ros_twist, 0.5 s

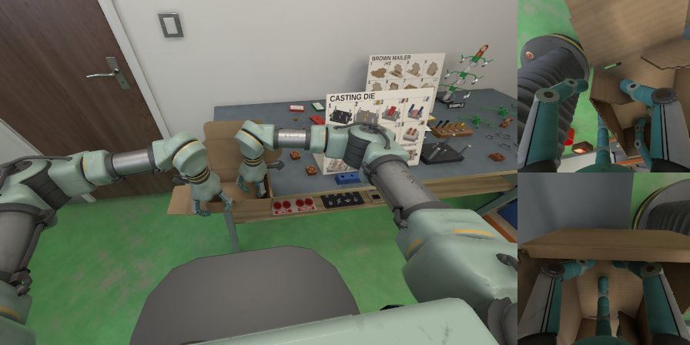R 508 -50 18, 3 0 -100, -84 53 -2, 32, tips 0 -24 146, 20 12 146, -22 12 146. L 439 82 42, 0 -13 -99, 99 11 -2, 55, tips 0 36 147, 30 -17 147, -30 -19 147. Base. Head -8 48. Camera 99 -11 562, 66 -9 -74, -14 -99 0

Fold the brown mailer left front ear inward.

right_twist: {linear: {x: 0.000, y: 0.000, z: 0.000}, angular: {x: 0.00, y: 0.00, z: 0.00}}
right_gripper: {position: 0.043}
right_thumb: {thumb_x: 0.000, thumb_y: 0.000, thumb_z: 0.000}
right_index: {index_x: 0.002, index_y: 0.002, index_z: 0.002}
right_middle: {middle_x: 0.002, middle_y: 0.002, middle_z: 0.002}
left_twist: {linear: {x: -0.025, y: -0.043, z: 0.002}, angular: {x: 0.00, y: 0.09, z: 0.66}}
left_gripper: {position: 0.055}
left_thumb: {thumb_x: 0.000, thumb_y: 0.000, thumb_z: 0.000}
left_index: {index_x: 0.000, index_y: 0.000, index_z: 0.000}
left_middle: {middle_x: 0.000, middle_y: 0.003, middle_z: -0.002}
cmd_vel: {linear: {x: 0.000, y: 0.000}, angular: {z: 0.000}}
head: {pan: 0.00, tilt: 0.00}
